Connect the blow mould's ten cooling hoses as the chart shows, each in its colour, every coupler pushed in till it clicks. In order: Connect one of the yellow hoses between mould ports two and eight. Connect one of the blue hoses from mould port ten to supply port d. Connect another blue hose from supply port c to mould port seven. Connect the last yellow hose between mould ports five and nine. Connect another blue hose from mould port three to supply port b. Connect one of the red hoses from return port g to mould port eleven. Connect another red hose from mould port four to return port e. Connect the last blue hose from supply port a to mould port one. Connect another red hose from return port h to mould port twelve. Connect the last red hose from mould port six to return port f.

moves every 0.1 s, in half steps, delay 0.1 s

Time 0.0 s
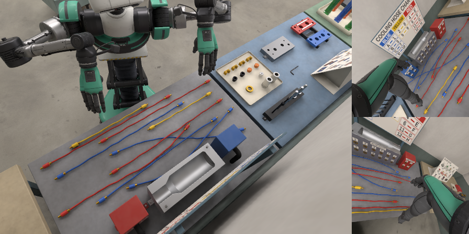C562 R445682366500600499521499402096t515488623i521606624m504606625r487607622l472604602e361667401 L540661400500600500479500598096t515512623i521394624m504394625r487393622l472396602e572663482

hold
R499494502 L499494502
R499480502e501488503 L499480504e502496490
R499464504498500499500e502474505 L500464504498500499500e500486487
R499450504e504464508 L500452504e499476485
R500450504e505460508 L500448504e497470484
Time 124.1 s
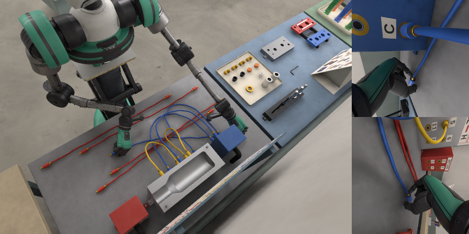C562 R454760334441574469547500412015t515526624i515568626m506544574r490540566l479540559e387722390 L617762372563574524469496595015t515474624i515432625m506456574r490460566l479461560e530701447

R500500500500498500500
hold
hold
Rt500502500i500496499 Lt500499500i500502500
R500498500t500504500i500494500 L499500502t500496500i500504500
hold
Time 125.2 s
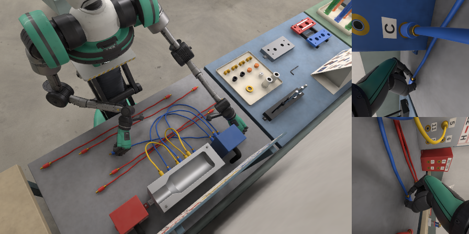C562 R454760334441574468548500412006t515531625i516560626m506544574r490540566l479540559e387722390 L617762372563574523469496595007t515469624i515437626m506456574r490460566l479461560e530701447

Rt502516495i503485494m500500497r500500497l500500497 L499500502t500501500i500502499
R497492501t502518495i503484494 L495496509t500494498i501508497m500500499r500499499l500500499
R495486502500502500500i503484494m500500497r500500497 L487488517500498500500t501487496i502513495m500500497r500500497l501500497
R486484503500504500500m500500497r500500497l501501498 L473482528498496499500t501487496i502511496
R477484504500506500500m500500497l501501498 L457482542498494499500t501493498i501506498m500500497r500500497
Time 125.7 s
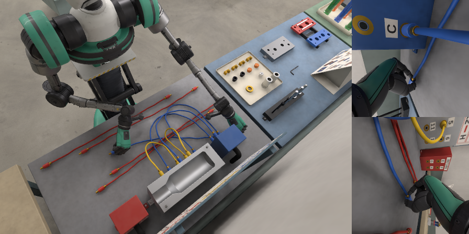C562 R453759335441574469547500412004t515532624i516559625m507544571r491540562l479540556e386722390 L616760374563574524468496595005t515468624i516440625m507456572r490460564l479461558e530703450

R466488500500506500500m500500497r500500497l501501498 L445488552498494499500t501493498i501507498m500500497r500500497l501500497
R455494496500506500500t502517494m500500497l500500498 L436492551498494499500t501491498i501509497m500500497
R440500484500506500500m500500497r499500497l500500498e451490495 L430498546498492499500t501489497i502511496m500500497r500500497
R432502475500506500500 L429502538498492499500t501488496i502513495m500500497r500500497l500500498
R436508472m500500497r500501498l500501498 L434508529498494499500t501486495i502515495m500500497l500500498
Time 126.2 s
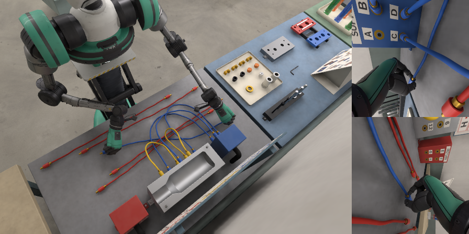C562 R441757333440575472542500409004t515533624i517560625m507544566r490540558l479541553e378721390 L600758387562574526463499593005t515467624i516440625m507456568r491460560l480461554e523710469

R445512475500504500500 L447512521t501484495i502516495m500500497r499499497l500499498
R463512484 L465514513500496500500m500500497
R482512491m500501498r499502499l500501499 L483514506t501487496i502513495l500499499
R493508495 Lt501492498i502508497m500499498r500499499l500499499
Lt501494498i501506498
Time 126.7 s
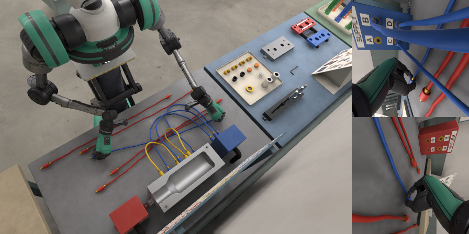C562 R431760328439575473540500408005t516533624i517560625m507545563r490542556l478542551e369719390 L590761391561574527460500592005t515467624i516440625m507456563r490460557l479460552e516714476

Lr500498499l500499499
Ll500499500
Rt501512496i501487496 L500500500t500495499i501505499
Rt500504499i500496499 Lt500498500i500502500r500501500
Rt500499500i500501500 Lt500501500i500499500l500501500
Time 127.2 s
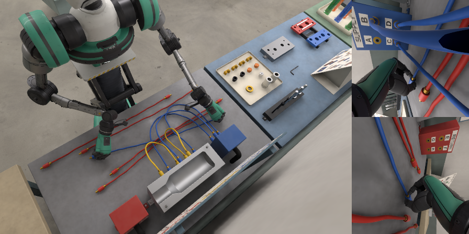C562 R431760328439575473540500408005t516533624i516560625m507545562r490542556l478542551e369719390 L590761391561574527460500592006t516468624i516439625m507455563r490458556l478458551e516714476

Rt500499500 Lt500501500
Rt500498500i501501500 Lt500502500i500498500
Rt500498500i500502500 Lt500502500i500498500
Rt500495500i500505500m500500502r500499501l500499501 Lt500504500i500496500
Rt499496500i499505500m500499506r500497503l500500503 Li500496500m500500502r500500503l501501502
